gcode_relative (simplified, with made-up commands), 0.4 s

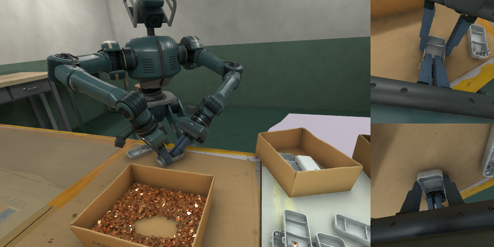R 551 -159 16, -1 33 -94, -99 -16 -4, 40. L 549 -120 23, 10 -80 -60, -99 -14 2, 5. Camera 1033 -291 362, -83 37 -42, 43 90 -7

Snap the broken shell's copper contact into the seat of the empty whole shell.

T1 G91 G1 X0.0 Y0.0 Z0.0 A0.0 B0.0 C0.0 S1.0
T2 G91 G1 X-1.3 Y1.3 Z-9.7 A0.0 B0.0 C0.0 S0.0
